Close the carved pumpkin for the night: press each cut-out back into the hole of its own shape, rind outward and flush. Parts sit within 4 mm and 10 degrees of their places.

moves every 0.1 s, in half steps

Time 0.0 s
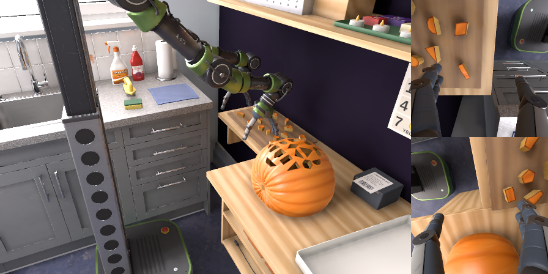C531 R556673539500600500595500531126t500425646i512574647m488574647e502588502 L536673615500600500405500469126t500575645i512426647m488426647e475587595

R496498498 L496498498t500499500i500501500m500501500
R502494509500504497500 L503494500t500491500i500509500m500509500
R511486528501510492500 L512488505500502497500t500488500i500512500m500512500
R521472553501518483500 L523480512500504494500t500489500i500511500m500511500
R528462576502526475500 L528476518501506492500t500489500i500511500m500511500
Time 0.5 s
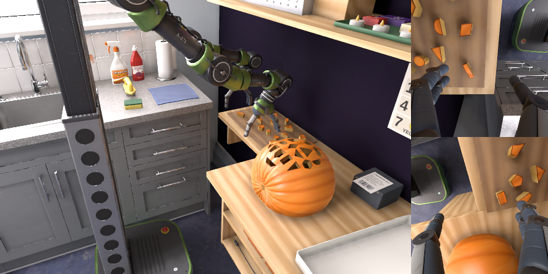C531 R559671545506600500597494524126t500425646i512574647m488574647e503587504 L539672616502600500404502470107t500563646i512439647m488439647e477585596

R519460587507536468500 L535470523502508490500t500489500i500511500m500511500
R500466587514544464500 L539466524501510489500t500489500i500511500m500511500
R467490541517536470500 L539466527501512486500t500489500i500511500m500511500
R435520473515518477500 L536468530501518483500t500489500i500511500m500511500
R412542415510502487500 L528474534503522479500t500489500i500511500m500511500
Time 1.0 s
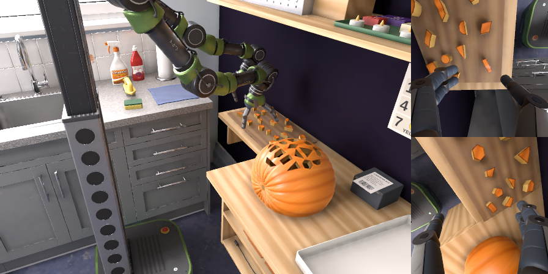C531 R555668554528596504596472500126t500425646i512574647m488574647e490597502 L548666623512599500403512480073t500546646i512455647m488455647e481580598

R399546387505492490500 L521480537505526478500t500489500i500511500m500511500
R392538382502488493500 L497488534503528476500t500489500i500511500m500511500
R384528388500488494500 L470496526502530477500t500491498i500507499m500507499
R379516395501494492500 L443498520503532479500t500497500i500503500m500503500
R375504399501498492500 L435494519503532479500t500492498i500507499m500507499
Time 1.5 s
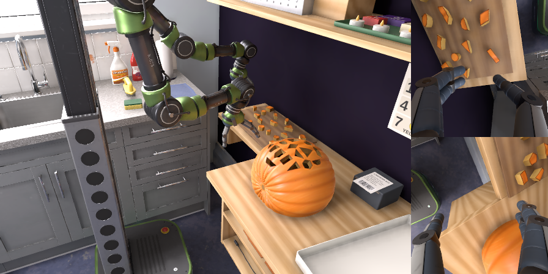C531 R531675530534594508594466505126t500425646i512574647m488574647e460613479 L545664629528596497404528502050t500533645i512467647m488467647e469592598

R376494398501500492500 L437486519503530479500t500483496i500514497m500514497
R381488394500498494500 L445478518504530480500t500501500i500501500m500501500
R385484390500496497500 L448474513504526483500i500496501m500496501
R387482389499494498500 L448476507504522486500
R391484393496492501500 L450478503501518489500t500504501
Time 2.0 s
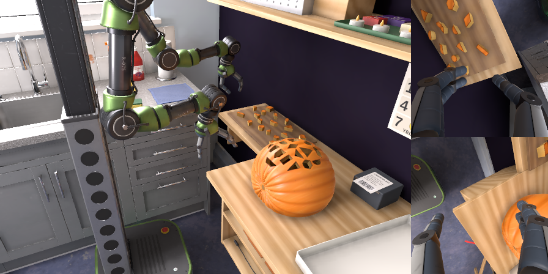C531 R505672506537593510592463507126t500425646i512574647m488574647e430612459 L533659632540591492411540522046t500532645i512469647m488469647e451604594

R395492401494490502500 L452480502502516490500
R409508415491492505500 L460480502501514492500
R428528427490494506500 L467482504502514493500
R452540446488496508500 L478484505500510494500
R472544464490498506500 L485488504502508496500
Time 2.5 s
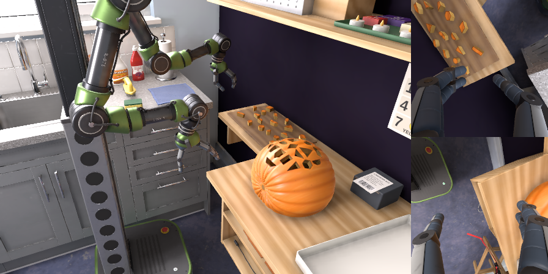C531 R488676489532594506593467515126t500425646i512574647m488574647e410605452 L526655633544589489416545531048t500533645i512469647m488469647e442608591

R486536478 L493490504502506496500
R494524487497500503500 L495492504
R496512493498500501500 L494494502
hold
hold
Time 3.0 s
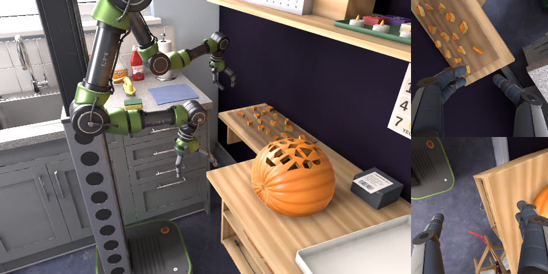C531 R487680487531595504594469516126t500425646i512574647m488574647e410605452 L525654634545589489418546533048t500533645i512469647m488469647e441608591

hold
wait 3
R497498500 L497498497
R496498498 L497496497
hold
hold
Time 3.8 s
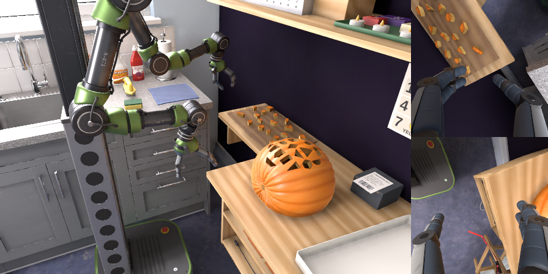C531 R487680487531595504594469516126t500425646i512574647m488574647e409605452 L525654634545589489418546533048t500533645i512469647m488469647e440608591

hold
B500500499
B503500493
B507499483
B511498471
B514497460
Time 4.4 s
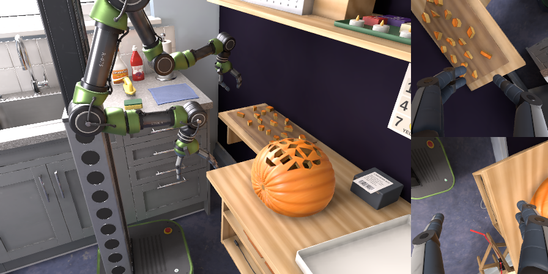C531 R488680483531595502594469510126t500425646i512574647m488574647e409605453 L535653627544588486420546538048t500533645i512469647m488469647e447608590

B519496450
B522495441
B525494433
B526493428
B528493424
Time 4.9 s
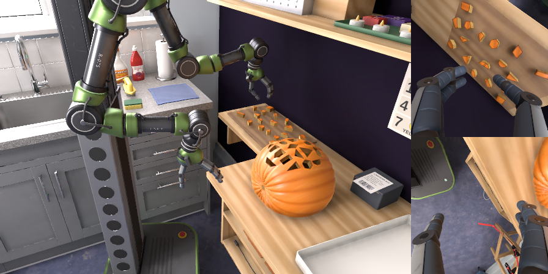C531 R492680466531595494594469487126t500425646i512574647m488574647e407605455 L571654594539589476431546556048t500533645i512469647m488469647e475608580

B529493421
B529493421
B528493423
B527493426
B525494430
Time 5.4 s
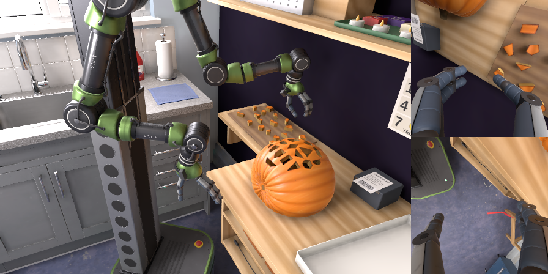C531 R490680444528595486587469461126t500425646i512574647m488574647e406605458 L603654545531589465450546574048t500533645i512469647m488469647e506608559

B523495437
B520496446
B517496455
B513497465
B508498477
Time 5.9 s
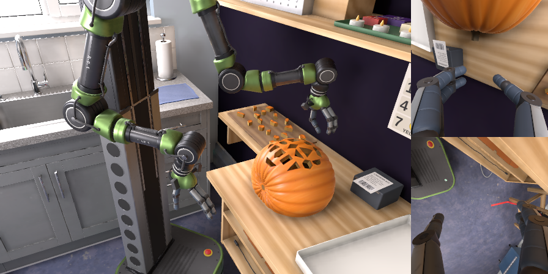C531 R485680432525595481579469446126t500425646i512574647m488574647e405605461 L614654512524589461464546581048t500533645i512468647m488468647e523609540

B504499489
hold
hold
hold
hold
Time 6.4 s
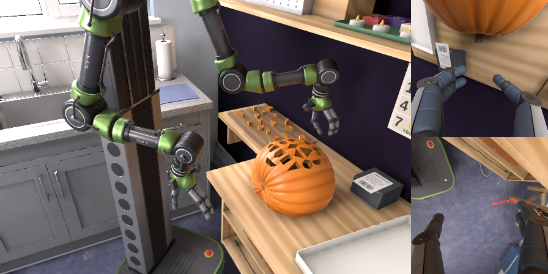C531 R485680432525595481578469446126t500425646i512574647m488574647e405605461 L614654510524589460465546581048t500533645i512469647m488468647e524608538

hold
hold
hold
hold
L490502522500496500500
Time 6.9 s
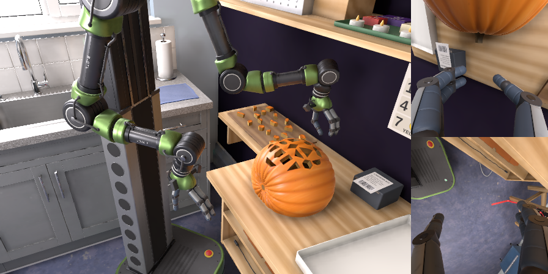C531 R485680431525595481578469446126t500425646i512574647m488574647e405605461 L614654510524589460465546581048t500533645i512468647m488468647e524608538

L484506545502490499500
L471512574504484499500
L461516596504478499500
L448518618506474500500
L438518634506470500500
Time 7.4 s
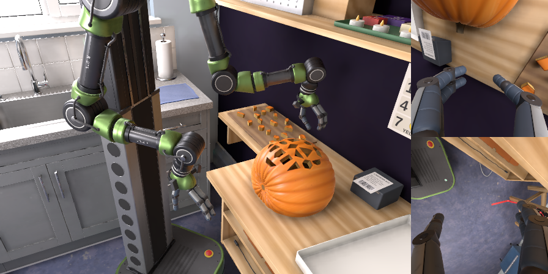C531 R485680431525595481578469446126t500425646i512574647m488574647e405605461 L607657529530589467453544577048t500533645i512468647m488468647e515611543

L433516641507468499500
L430516643508466501500
L431514645510466502500
L434512645510464505500
L437510645510462505500
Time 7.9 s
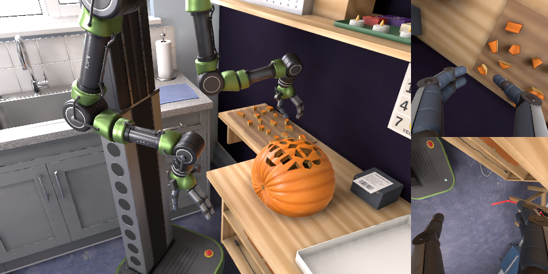C531 R485680431525595481578469446126t500425646i512574647m488574647e405605461 L593660561535591480434539564048t500533645i512468647m488468647e501614547

L437510645511460507500
L433508644511460507500
L427506643511460507500
L419502640511460507500
L415500638509462508500
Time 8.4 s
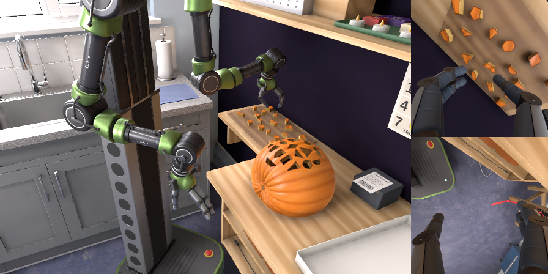C531 R485680431525595481578469446126t500425646i512574647m488574647e405605461 L577662593535594497416532544048t500533645i512468647m488468647e496614548

L415498635509462508500
L422498637509462508500
L441498637509462508500
L461498633509464508500
L480498622509468508500
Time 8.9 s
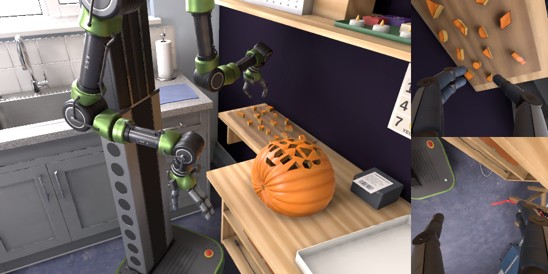C531 R485680431525595481578469446126t500425646i512574647m488574647e405605461 L563662623529595511406526520048t500533645i512468647m488468647e500614553

L494496607508472506500
L500494584507478505500
L502492561505484503500
L503494537504490502500
L501496520
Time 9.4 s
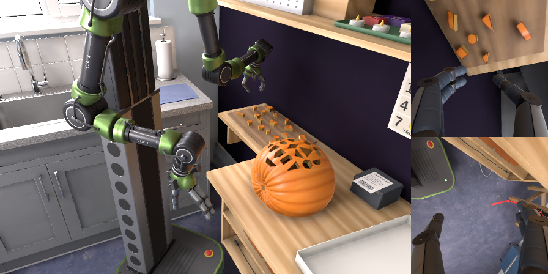C531 R485680432525595481578469446126t500425646i512574647m488574647e405605461 L563661639524595518403523508048t500533645i512468647m488468647e508611564

L499496508
hold
hold
hold
L500506500498500504500
L501516502494500508500
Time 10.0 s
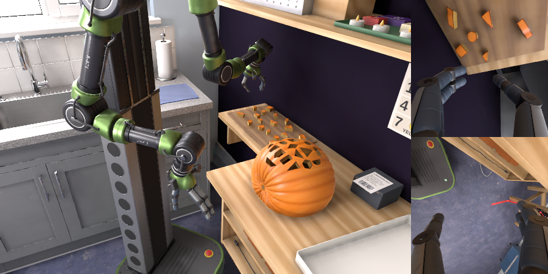C531 R485680432525595481578469446126t500425646i512574647m488574647e405605461 L563662640522596518403521507048t500533645i512468647m488468647e509611565

L500528506489500515500
L499538508489500518500
L498550507490500516500
L500554503493502514500
R499500498 L504550502496500511500
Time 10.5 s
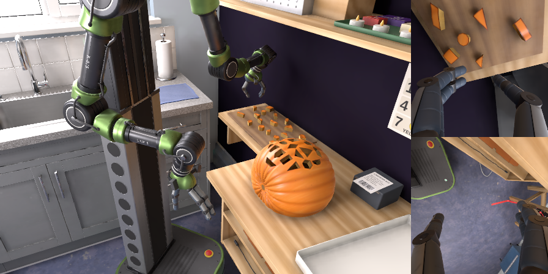C531 R485680432525595481578469446126t500425646i512574647m488574647e405605461 L563672641511599511401511506048t500533645i512468647m488468647e515608571

L508542501498500510500
L510534502
L506528500
L501520502
L498512501
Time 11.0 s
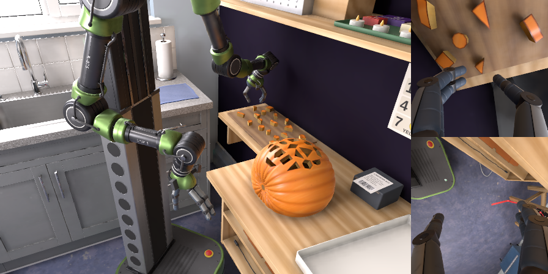C531 R485680432525595481578469446126t500425646i512574647m488574647e405605461 L565679642508599510400507506048t500533645i512468647m488468647e519606574

hold
hold
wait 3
L499498496
hold
hold
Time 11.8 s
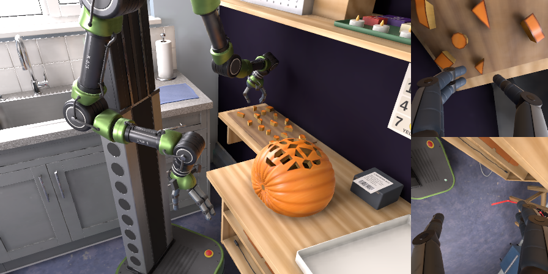C531 R485680432525595481578469446126t500425646i512574647m488574647e405605461 L565679642508599510400507506048t500533645i512468647m488468647e519606574

hold
L499512496498500501500t500496500i500504500m500504500
L498526494t500495500i500505500m500505500
L498536494t500495500i500505500m500505500
L499538496t500495500i500505500m500505500
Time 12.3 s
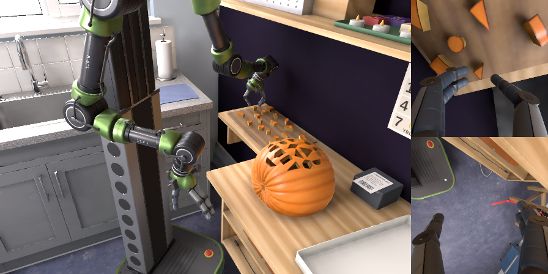C531 R485680432525595481578469446126t500425646i512574647m488574647e405605461 L565684641507599509400507506038t500528645i512473647m488473647e520606575

L499530498t500495500i500505500m500505500
L499522498t500495500i500505500m500505500
L499512498t500495500i500505500m500505500
L497506497t500495500i500505500m500505500
Lt500495500i500505500m500505500
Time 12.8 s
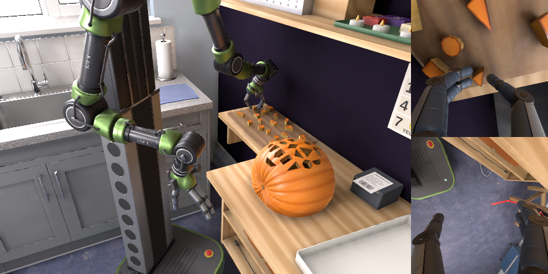C531 R485680432525595481578469446126t500425646i512574647m488574647e405605461 L565688641507599509400507506023t500521645i512480647m488480647e521605576

Lt500495500i500505500m500505500
Lt500495500i500505500m500505500
Lt500495500i500505500m500505500
Lt500495500i500505500m500505500
Lt500495500i500505500m500505500
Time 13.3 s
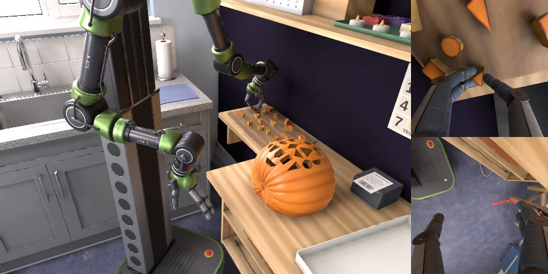C531 R485680432525595481578469446126t500425646i512574647m488574647e405605461 L565688641507599510400507506010t500514646i512487647m488486647e521605576

Lt500501500i500505500m500501500
L499494498t500501500i500505500
L499486498t500498499i500501499m500502499
L499472498t500493498i500501499m500504499
L497458500t500491497i500502498m500506498
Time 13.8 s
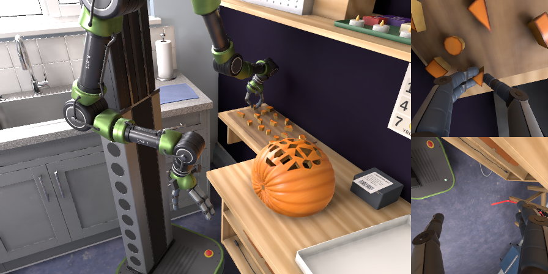C531 R485680432525595481578469446126t500425646i512574647m488574647e405605461 L565686641507599509400507506008t500513646i512490647m488487647e521605575

L497454500i500504498
L497460500m500507498
L499474498t500494498
hold
hold
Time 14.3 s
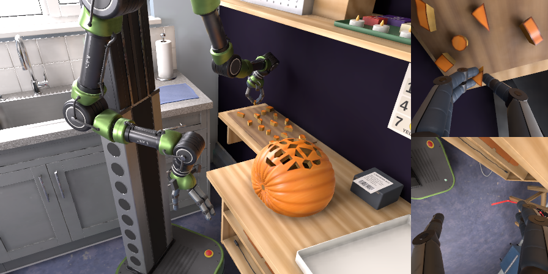C531 R485680432525595481578469446126t500425646i512574647m488574647e405605461 L565679641507599510400507506007t500512645i512490646m488487647e519606574

hold
L502492487500500497500
L505486472502502496500
L508478451502504493500m500507497
L510472434502506490500t500493497
L510468410504508486500i500505498
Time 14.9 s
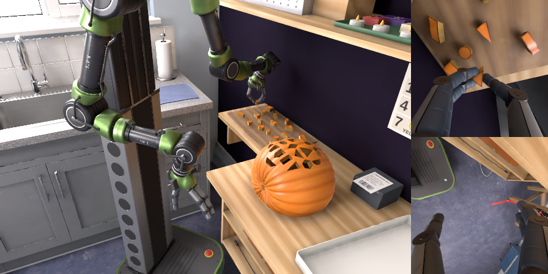C531 R485680432525595481578469446126t500425646i512574647m488574647e405605461 L567676634511599510401510508007t500512645i512490646m488488647e515609568

L507470391504510483500t500492497m500508497
L503476371504512480500t500492497i500506498
L497484358505512478500
L494492351503512476500
L493498346502510477500
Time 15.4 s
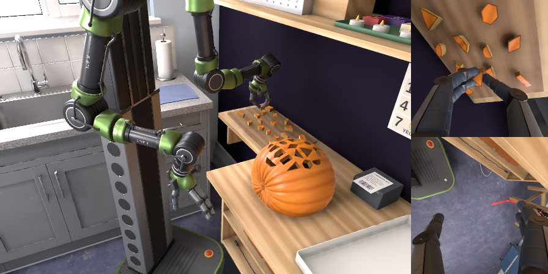C531 R485680431525595481578469446126t500425646i512574647m488574647e405605461 L568672606526596513404524517006t500512645i512490646m488488647e498614549

L494500348500510479500
L497498348497508481500
L501492350496508483500
L504486350494508484500
L502480351493508485500
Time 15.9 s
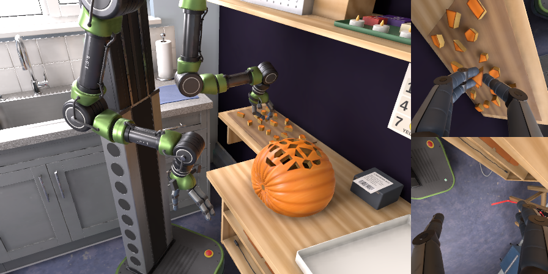C531 R485680431525595481578469446126t500425646i512574647m488574647e405605461 L568670573540591511410537523006t500512645i512490646m488488647e478613543

L498474352493508485500
L488468353491510484500
L478464356490512482500
L464460362488512479500
L452458370483512477500
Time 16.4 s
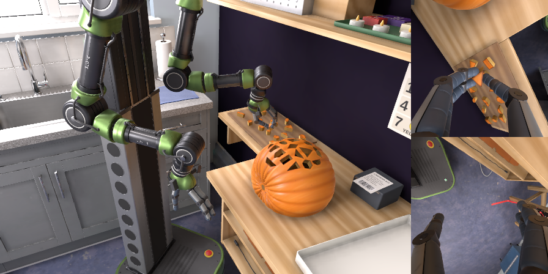C531 R485680431525595481578469446126t500425646i512574647m488574647e405605461 L565663540552585503417549527006t500512645i512490646m488488647e467611552

L443454378481512477500
L441450382479512478500
L445448386479512481500
L449446388481512487500
L458446389485510492500
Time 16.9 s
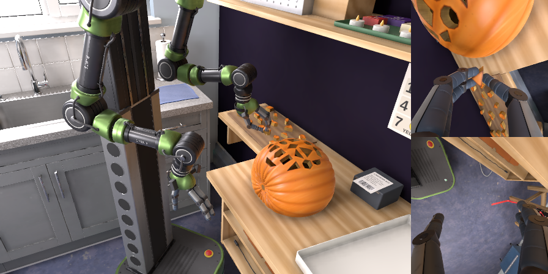C531 R485680431525595481578469446126t500425646i512574647m488574647e405605461 L553652514564576488428565526006t500512645i512490646m488488647e463607569

L465448391489510496500
L471452398493508498500
L475458411496508498500
L477466430
L481474450
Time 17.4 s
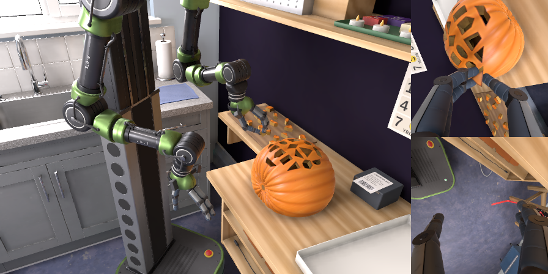C531 R485680431525595481578469446126t500425646i512574647m488574647e405605461 L547641493565573481432568527006t500512645i512490646m488488647e478610569

L488484471
L494492484
L498498494500502503500
Lm500509496
hold
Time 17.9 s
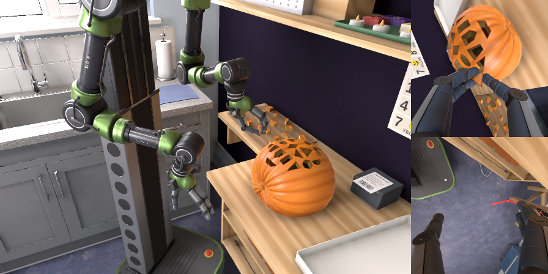C531 R485680431525595481578469446126t500425646i512574647m488574647e405605461 L545639489564574480431567527006t500512645i512490646m488488647e481611567

hold
hold
hold
L501500502
hold
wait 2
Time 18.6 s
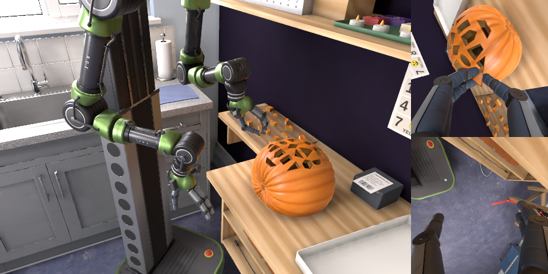C531 R485680431525595481578469446126t500425646i512574647m488574647e405605461 L545639489564574480431567527006t500512645i512490646m488488646e480611567

L495512504497500503500
L495524507492502506500
L506530500495502504500
L522528492502502499500
L530526483
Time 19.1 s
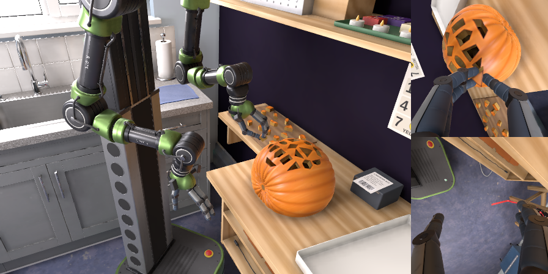C531 R485680431525595481578469446126t500425646i512574647m488574647e405605461 L547644488563575478430567527006t500512645i512490646m488488646e479611567

L528522484505500496500
L519516489
L512510495
hold
hold
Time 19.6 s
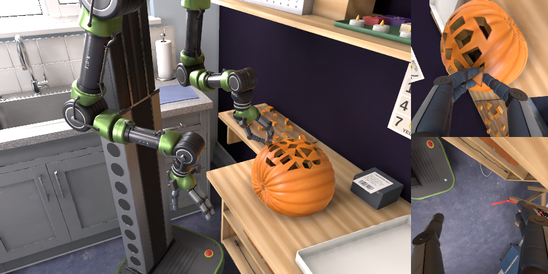C531 R485680431525595481578469446126t500425646i512574647m488574647e405605461 L551648486564574479431567528006t500512645i512490646m488488646e481612564

hold
hold
L499500498
L500504497500502503500
L503510495
L509514495
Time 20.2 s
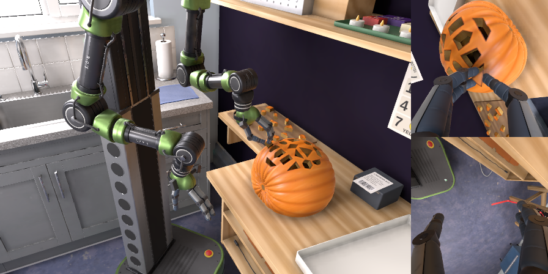C531 R485680431525595481578469446126t500425646i512574647m488574647e405605461 L551649486563575478431566528006t500512645i512490646m488488646e481612563

L509512495
L506508498
L502504499
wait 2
Lt500496498i500503499m500504498
Lt500499500i500501500m500501500
